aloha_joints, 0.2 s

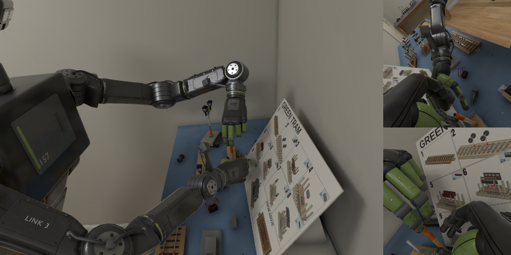R joints 55 3 -82 64 -145 8 -82, 532 229 95, -13 92 -37, 99 14 -1, 23, tips 15 28 124, 24 67 125, 6 66 125, -10 40 66, -21 39 59. L joints 59 35 -35 65 89 -103 -75, 528 252 160, -2 -1 -100, 13 99 -1, 30, tips 15 -24 124, 24 -69 125, 6 -69 125, -10 -40 66, -21 -39 60. Torso joints 460. Base. Camera 571 -480 635, -20 85 -49, 98 14 -14
[1.035, 0.618, -0.613, 1.141, 1.561, -1.790, -1.316, 0.31, 0.015, -0.024, 0.124, 0.024, -0.069, 0.125, 0.006, -0.069, 0.125, -0.010, -0.040, 0.066, -0.021, -0.039, 0.060, 0.960, 0.054, -1.432, 1.124, -2.523, 0.136, -1.433, 0.24, 0.015, 0.028, 0.124, 0.024, 0.067, 0.125, 0.006, 0.066, 0.125, -0.010, 0.040, 0.066, -0.021, 0.039, 0.059, 0.460, 0.000, 0.000, 0.000]

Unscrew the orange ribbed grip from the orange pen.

[1.035, 0.618, -0.613, 1.141, 1.561, -1.790, -1.316, 0.31, 0.015, -0.025, 0.124, 0.024, -0.069, 0.125, 0.006, -0.068, 0.125, -0.010, -0.040, 0.066, -0.021, -0.039, 0.060, 0.948, 0.012, -1.436, 1.067, -2.533, 0.120, -1.444, 0.17, 0.015, 0.032, 0.124, 0.024, 0.063, 0.125, 0.006, 0.061, 0.125, -0.010, 0.040, 0.066, -0.021, 0.039, 0.059, 0.460, 0.000, 0.000, 0.000]
